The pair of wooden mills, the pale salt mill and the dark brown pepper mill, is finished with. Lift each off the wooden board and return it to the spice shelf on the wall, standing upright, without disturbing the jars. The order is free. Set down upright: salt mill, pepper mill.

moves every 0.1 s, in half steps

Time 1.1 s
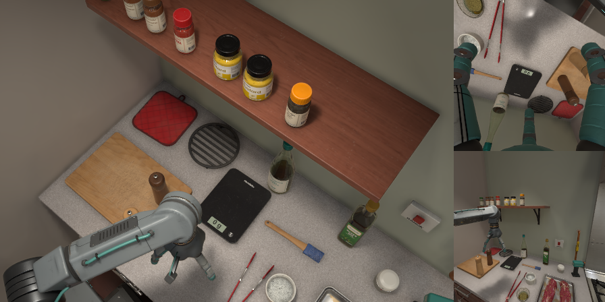C563 R473776323500600500429500571142t500418647i571541647m429541647e403731293

Rt500501500i499500500m501500500
R498502501501502502500t500512500i490494500m510494500
R497506503500504506500
R492516508502510514500t500511499i491495499m509495499
R489528511502514522500t500503500i501500500m499500500
R484538517502520529500t500506502i488493502m512493502
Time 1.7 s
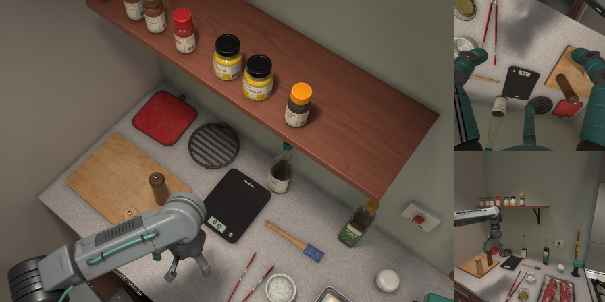C563 R472779324493600501433495574122t500432647i560535647m440535647e405732294

R480546520503524534500t500499500i497498500m503498500
R477548523502526537500t500500499i498499499m502499499
R477548521502526539500t500500499i502502499m498502499
R477548521502526539500t500512501i484491500m516491500
R479548520505526540500t500501500i499500500m501500500
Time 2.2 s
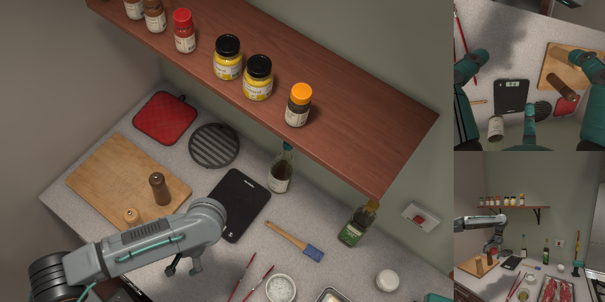C563 R466789329467594506452478585111t500435647i554531647m446531647e414735296

R479548520505526540500i503502499m497502499
R479546520502526539500t500495499i509505499m491505499
R479546520502526539500
R479544520502526539500
R480546518503526541500
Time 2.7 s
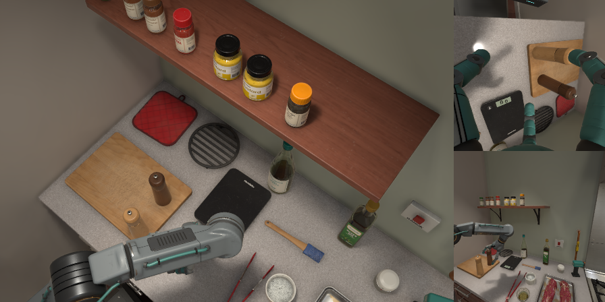C563 R461798333445583515475467591115t500434647i557533647m443533647e423739298

R480544518503526541500
R480544518502526539500
R480542518502524539500
R479540516502524539500
R479540516500524539500
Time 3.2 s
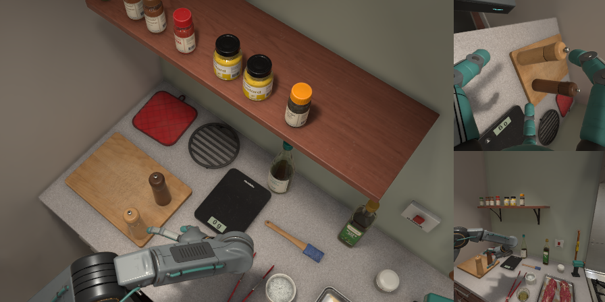C563 R456808338426561529506463593116t500434647i557533647m443533647e431743298

R481540515500526539500
R481540515500526539500
R481540515503526541500
R479540516503526541500
R479540516502526539500
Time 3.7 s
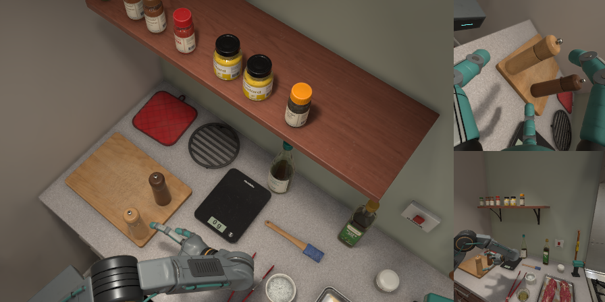C563 R452815342419539543532468589116t500434647i557533647m443533647e440749298

R479538516502524539500
R481536515500524539500
R481536515500524539500
R483534513500524537500
R483532513501522533500
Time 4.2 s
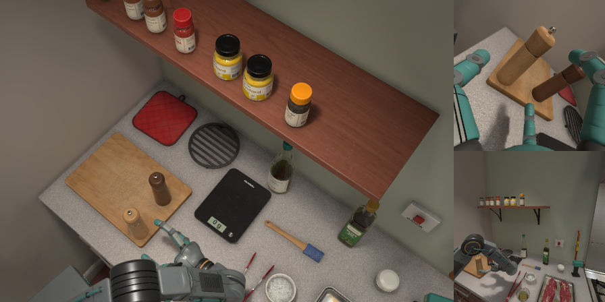C563 R448823346420514558555480581116t500434647i557533647m443533647e448755298

R484530510502520531500
R484526510501518527500
R488522509500516523500
R489518507499512521500
R491516506500510516500
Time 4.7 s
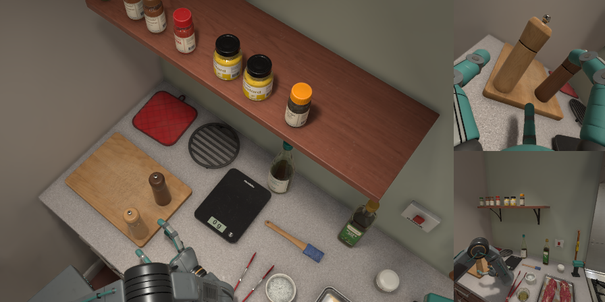C563 R445829349428497570570495572116t500434647i557533647m443533647e454761298

R491512505502508514500
R493508504501506510500
R496504501500504506500
R498502501
R498502501501502502500
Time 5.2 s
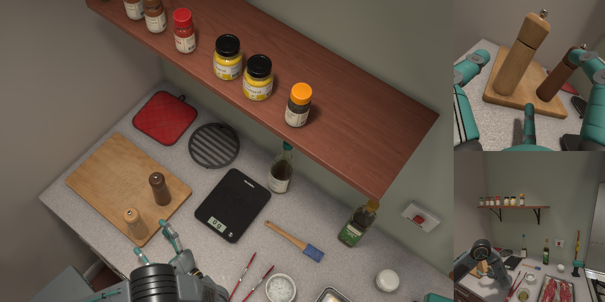C563 R444831350432491573573500568116t500434647i557533647m443533647e456764298

R498500501
hold
hold
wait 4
R495500503t500504500
R489502507t500510500i491495501m509495501
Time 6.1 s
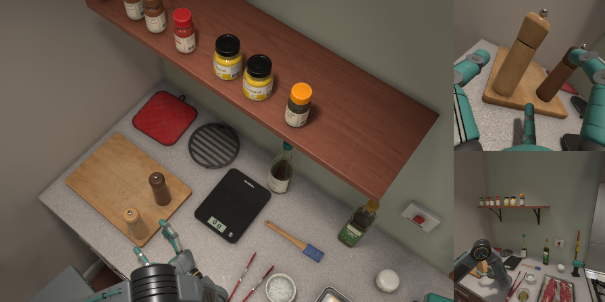C563 R443831350432491573573500568115t500435647i557533647m443533647e456764298

R478506518t500507500i496498500m504498500
R470510527t500503500i492495500m508495500
R459510538t500499500i497498499m503498499
R455508541t500505500i497498500m503498500
R457502539t500508500i496498500m504498500
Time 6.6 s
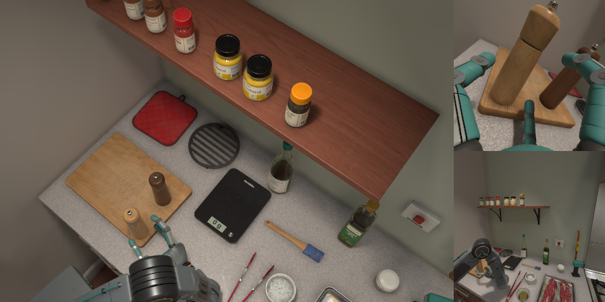C563 R437833356432491573573500568098t500442647i549528647m451528647e455764304

R463498533t500510500i496497500m504497500
R473498524t500508500i496498500m504498500
R481498515i496498500m504498500
Rt500502500i496498500m504498500
Ri499499500m501499500
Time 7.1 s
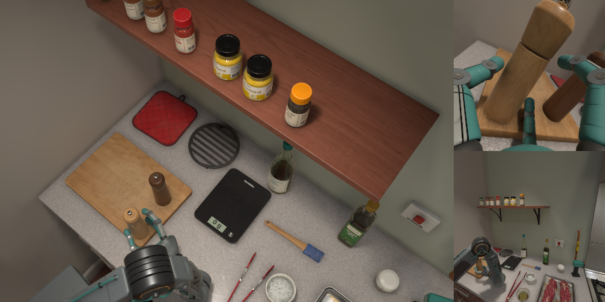C563 R431833361432491573573500568082t500453647i543525647m457525647e453763308

Rt500509499i489493499m511493499
R500498500t500501500i498499500m502499500
Rt500498500
Ri503502500
hold
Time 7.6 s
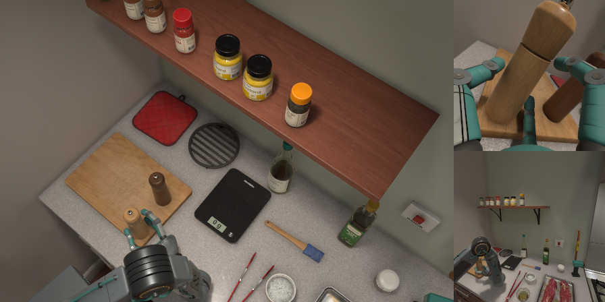C563 R431833361432491573573500568077t500454647i540523647m460523647e453763308

Rt500512500i490494500m510494500
Rt500512500
Rt500512500i490494500m510494500
Rt500497500i501500500m511493500
Rt500497499m511492499
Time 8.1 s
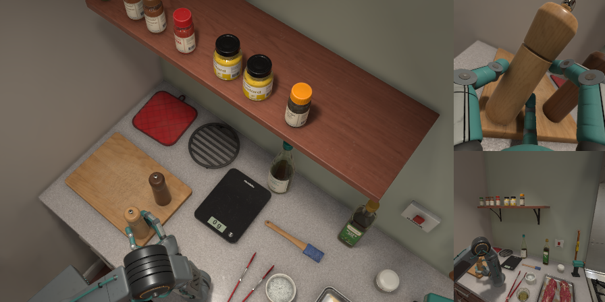C563 R431833361432491573573500568062t500459648i532519647m468521648e453763308

Rt500506498i495497498m503496498
Rt500514497i487493497m506494496
Rt500520496i482489494m511491494
Rt500518496i485490495m513489494
Rt500518496i491490496
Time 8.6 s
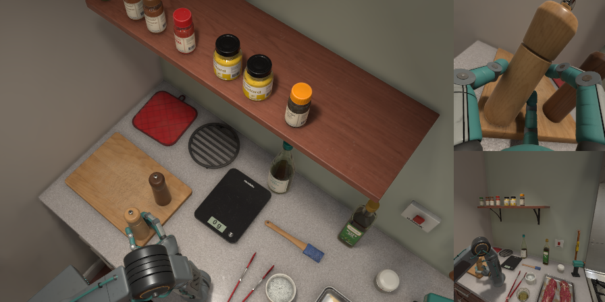C563 R431833361432491573573500568051t500460647i524518645m476519645e453763308

Ri494490497m509488496
Rm507488497
hold
Ri495489498m506487497
hold
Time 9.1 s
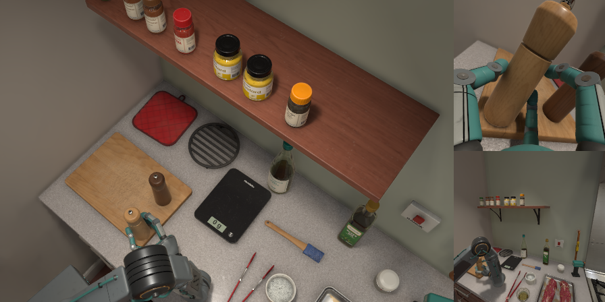C563 R431833361432491573573500568050t500460647i523517645m477519645e453763308

R500490500i496488497m505486496e498490501
R500476500e500476500
R500458500e498458501
R498444499e496444499
R498434499i498489497m505487496e491436498
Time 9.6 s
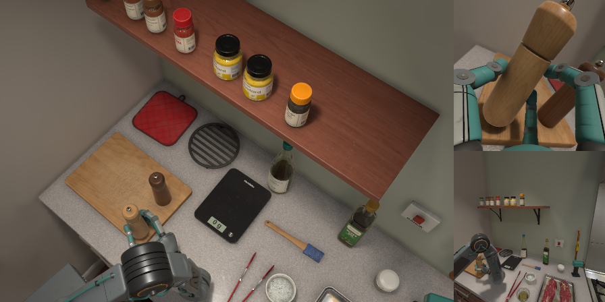C563 R431826361432491573573500568050t500459647i523517645m476518645e452757308

R498436499e493440498
R500444500e498446499
R500448500i499489498m504487497e498448501
R500450500e500450500
R500450500e500450500
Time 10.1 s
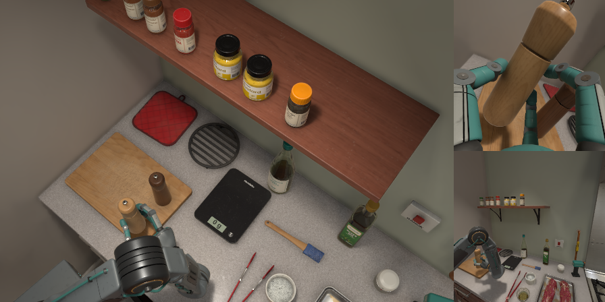C563 R431815361432491573573500568050t500459647i523516645m476518645e452745308

R499450498e500452500
R499454498t500519495i500488499e502454501
R499464498e509462504
hold
hold
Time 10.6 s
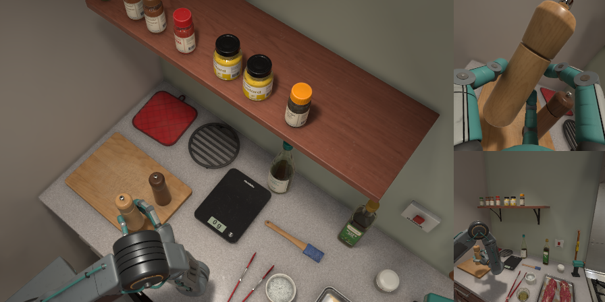C563 R431806361432491573573500568050t500459647i524516645m476518645e453737308

hold
Ri501488498m503486497
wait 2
R506486498500504500500
R515472496500508500500
R533446493500516500500
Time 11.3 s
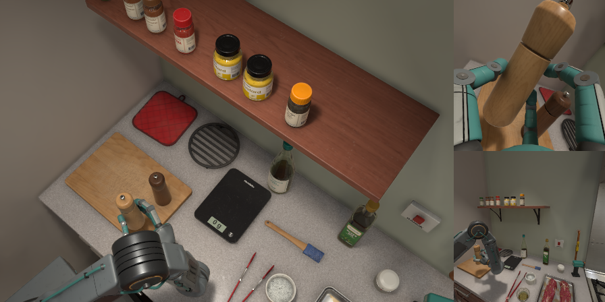C563 R432805361433491574574500567050t500458647i524516645m476517645e452735307

R551424488500522500500
R565404487500528500500
R572394485502532499500
R576388484502534499500
R576386484502536499500
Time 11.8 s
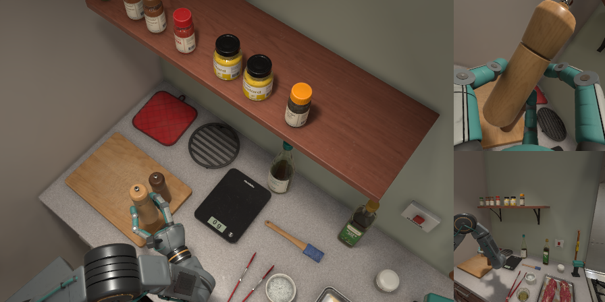C563 R444788359448491585585499552050t500458647i524516645m476517645e440722297

R576384482502536499500
R576384482502536499500
R577386479502536501500
R577386477502536501500
R577386477502536499500
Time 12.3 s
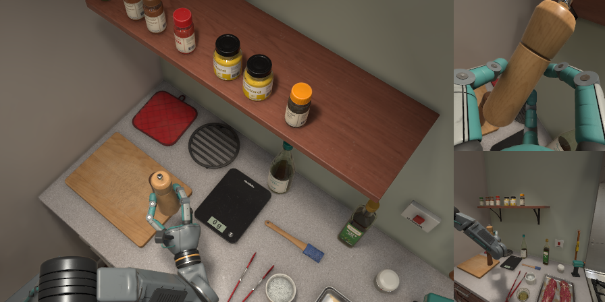C563 R464761355474491596597499526050t500458647i524516645m476517645e424712288

R577386477502536499500
R577386477502536499500
R576388475501536502500
R578388475501536502500
R578388475502536499500
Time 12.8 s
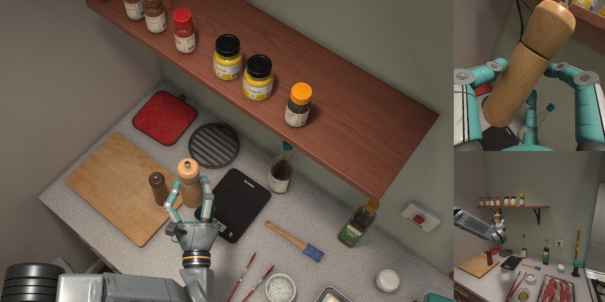C563 R481737350500491600600499500050t500458647i524516645m476517645e412707285

R578388475502538499500
R578388473502538499500
R578388473502538499500
R580390472502536499500
R582390474502538499500
